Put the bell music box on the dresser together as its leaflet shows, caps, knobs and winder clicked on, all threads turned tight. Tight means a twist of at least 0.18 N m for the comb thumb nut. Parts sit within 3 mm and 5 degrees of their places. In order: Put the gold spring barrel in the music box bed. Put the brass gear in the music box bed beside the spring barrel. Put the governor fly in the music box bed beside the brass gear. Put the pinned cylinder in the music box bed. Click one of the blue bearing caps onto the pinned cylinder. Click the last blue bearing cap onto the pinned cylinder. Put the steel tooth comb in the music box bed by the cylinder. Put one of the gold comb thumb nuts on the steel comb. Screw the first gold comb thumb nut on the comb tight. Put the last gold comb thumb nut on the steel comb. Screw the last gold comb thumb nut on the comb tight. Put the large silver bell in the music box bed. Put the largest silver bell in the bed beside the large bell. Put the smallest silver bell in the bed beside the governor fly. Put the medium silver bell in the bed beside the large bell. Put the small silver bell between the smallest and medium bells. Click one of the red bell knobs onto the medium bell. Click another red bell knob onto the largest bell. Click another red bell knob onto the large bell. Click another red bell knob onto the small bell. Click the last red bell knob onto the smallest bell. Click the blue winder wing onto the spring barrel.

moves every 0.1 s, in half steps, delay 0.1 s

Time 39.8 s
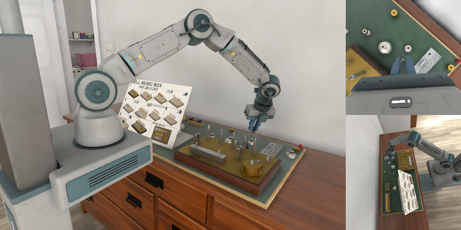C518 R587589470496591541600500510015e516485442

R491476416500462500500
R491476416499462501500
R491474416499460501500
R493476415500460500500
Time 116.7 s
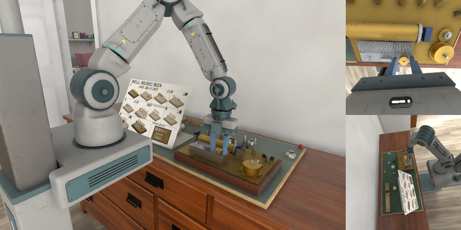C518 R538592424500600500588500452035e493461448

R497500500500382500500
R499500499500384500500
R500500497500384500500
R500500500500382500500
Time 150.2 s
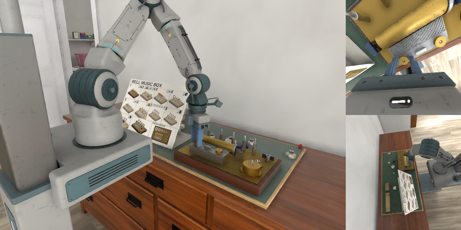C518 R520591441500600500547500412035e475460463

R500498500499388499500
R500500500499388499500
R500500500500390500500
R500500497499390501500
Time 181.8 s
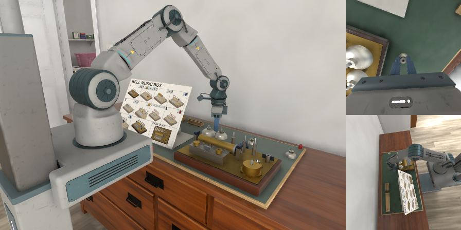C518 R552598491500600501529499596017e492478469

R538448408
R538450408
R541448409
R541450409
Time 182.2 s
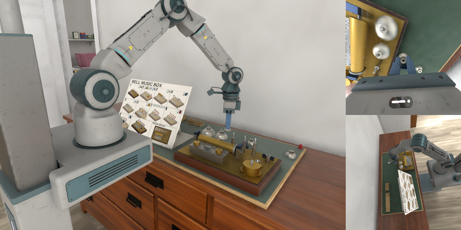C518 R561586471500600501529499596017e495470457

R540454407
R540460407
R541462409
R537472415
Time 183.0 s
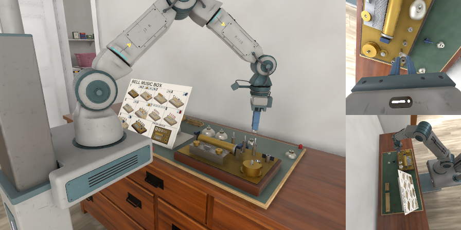C518 R575576437500600501529500596017e503465438

R503532494
R501518499
hold
hold
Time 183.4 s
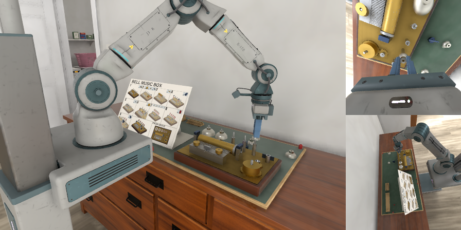C518 R576582436500600500529500596017e506468438

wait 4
R499502499
R499506499
R499510499
R500510500
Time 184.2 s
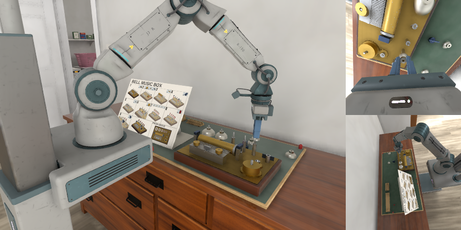C518 R576582436500600500529500596017e506469438

R500510500
R500512500
R500512500
R499512501
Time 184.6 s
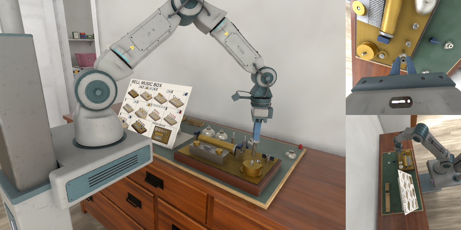C518 R576585435500600500529500596017e507470438

R499510501
R500510500
R501510499
R500512500
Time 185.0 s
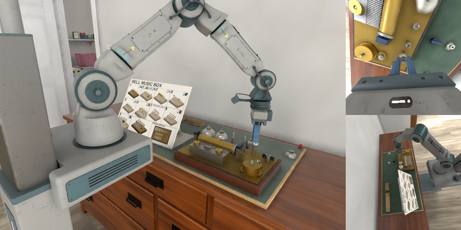C518 R576587436500600500529500596017e508471438

R500508500
hold
R500502500
hold
R500502500500500500521
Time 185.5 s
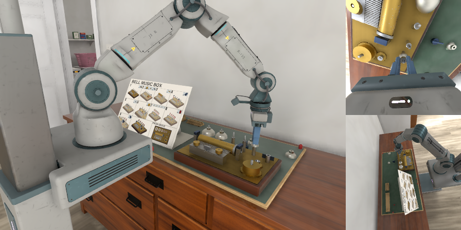C518 R576588436500600500529500596017e509472438

hold
hold
hold
hold
R500488500e494496508
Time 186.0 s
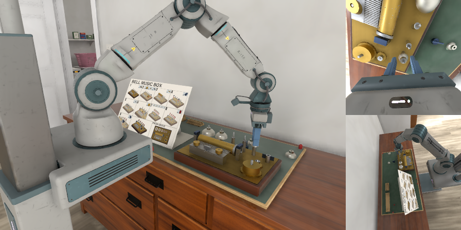C518 R576589436500600500529500596038e509472438

R500472500
R503454503
R507442502499500499500
R519450507499496496500
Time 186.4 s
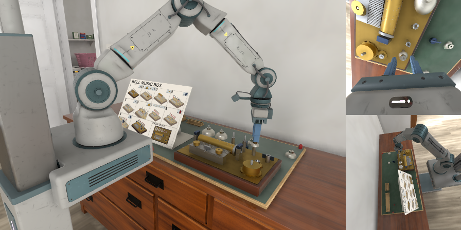C518 R576583436500600500529500596038e507469439

R536468513497494494500
R554496515498492491500
R567522520498490489500
R578538524498488489500
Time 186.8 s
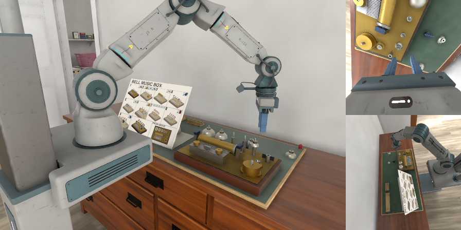C518 R584576438505600499525500597038e506469440

R586544527498486486500
R592546530497484484500
R593544529498484483500
R591544529498486483500
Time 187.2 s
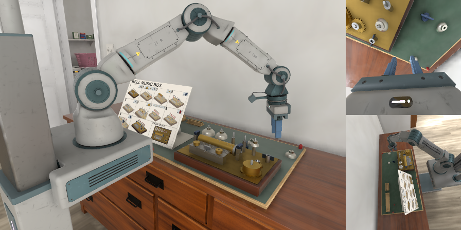C518 R602585444514599498515500599038e516484442

R589544527499486484500
R572544523499488487500
R552542515499492490500
R528532510502496493500
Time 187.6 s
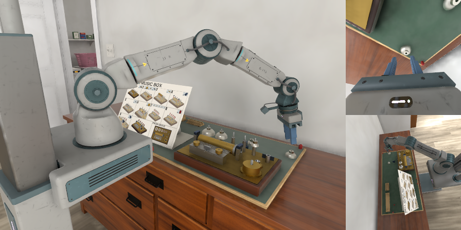C518 R620595449525597498505500600038e525503441

R511522503502498496500
R503512500
hold
hold
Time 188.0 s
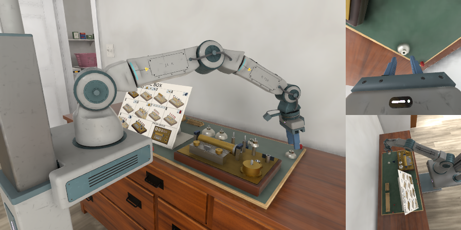C518 R624600450528596499503500600038e527509441

hold
R499514501
R500528503
R500532503
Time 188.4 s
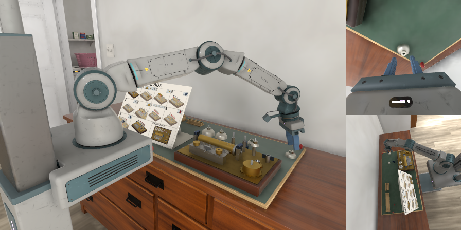C518 R623602450528596499503500600038e527510441

R500526500
R499514501
R500506500
R500500500
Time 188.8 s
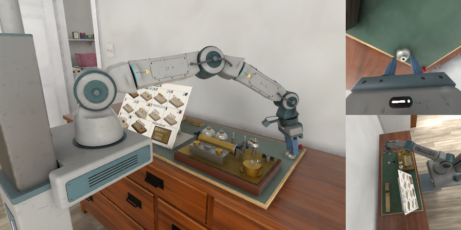C518 R624607451528596499503500600038e527514441

hold
R500498500500500500462
hold
R500500500
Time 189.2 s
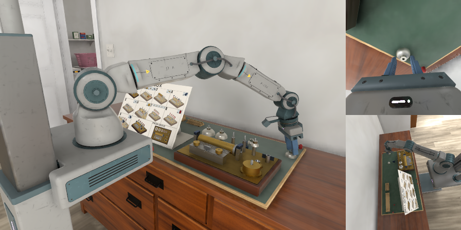C518 R624607451528596499503500600023e527514441

hold
R500498500
R497484500
R493466501500502500500
R473456500500510500500
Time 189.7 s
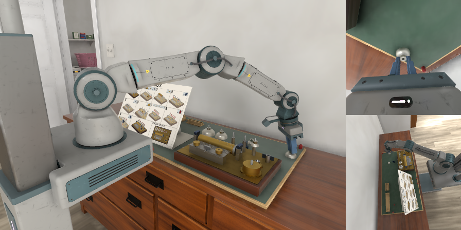C518 R623606451528596499503500600017e527513441

R450456499500518500500
R428452498500526500500
R411450497499532501500
R404448498499534501500
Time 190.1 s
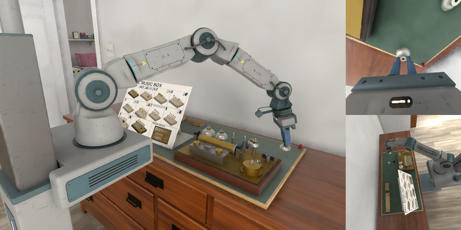C518 R614596451528596496515499599017e520496446

R404450498499534501500
R404450498500534503500
R404450498501536501500
R404448498500536500500
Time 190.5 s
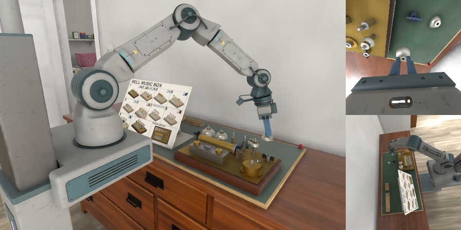C518 R593585450526596489539500592017e505478455

R404450498499534501500
R411454500499532501500
R421462499500530503500e429466523
R431484498500524503500
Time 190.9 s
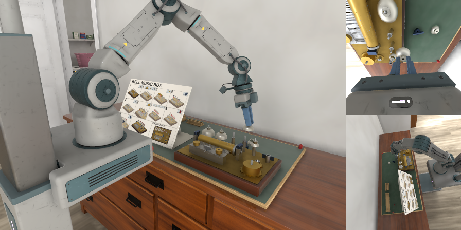C518 R573574450523596483561499579017e488466460

R445508499499520501500
R466532501499514501500
R483544502500506500500
R494538500
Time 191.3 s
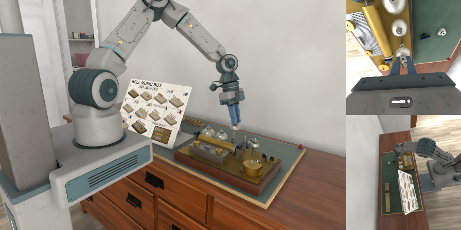C518 R560575450519596480572500569017e480464464

R499524499500500500500
R500512500
R501504501
hold
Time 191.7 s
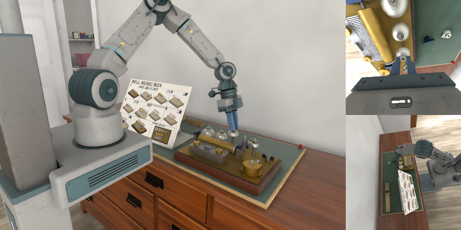C518 R560581450519596480573500569017e482466466

hold
hold
R501500499
R506502497
R506504497
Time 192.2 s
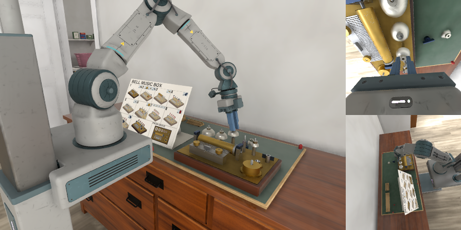C518 R560581450519596480573500569017e482466466

R503508500
R500510500
R500512500
R501512499
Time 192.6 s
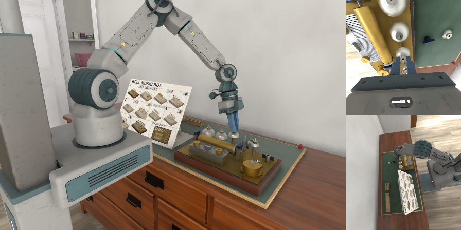C518 R561583450519596480573500569017e483467466

R501510499
R501510499
R501512499
R501512499
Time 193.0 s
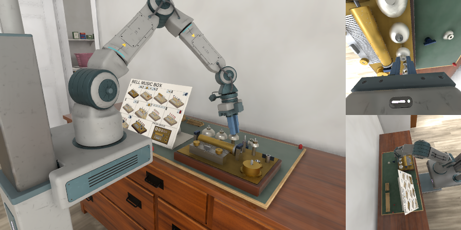C518 R560585450519596480573500569017e484469466

R501512499
R503512500
R503508500
R500500500
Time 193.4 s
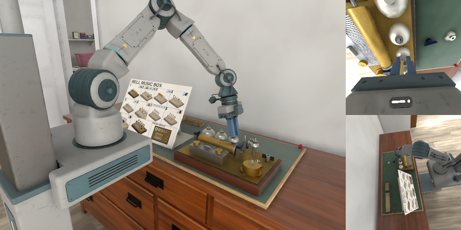C518 R560587450519596480573500569017e486470467

hold
hold
R501500499
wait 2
R503500500500500500521
